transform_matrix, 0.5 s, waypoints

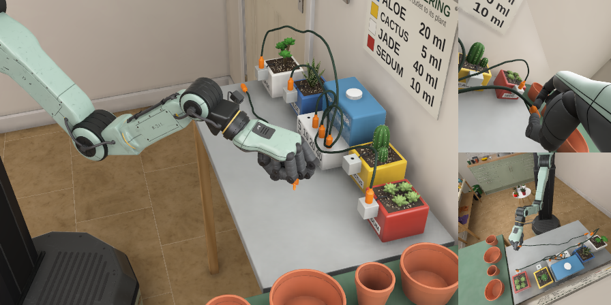R 813 -257 133, 34 -9 -94, 87 -35 35, 2, tips 22 41 129, 25 70 131, 8 54 76, -14 51 68. Camera 792 -1160 907, -10 79 -61, 99 9 -5
matrix: 0.356 0.871 0.340 0.813 0.934 -0.346 -0.092 -0.257 0.037 0.350 -0.936 0.133; gripper: 0.002; thumb: 0.022 0.041 0.129; index: 0.025 0.070 0.131; middle: 0.008 0.054 0.076; ring: -0.014 0.051 0.068

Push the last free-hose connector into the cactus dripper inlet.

matrix: 0.588 0.601 0.542 0.829 0.642 -0.754 0.140 -0.205 0.493 0.266 -0.829 0.153; gripper: 0.001; thumb: 0.025 0.062 0.117; index: 0.028 0.051 0.118; ring: -0.013 0.051 0.068
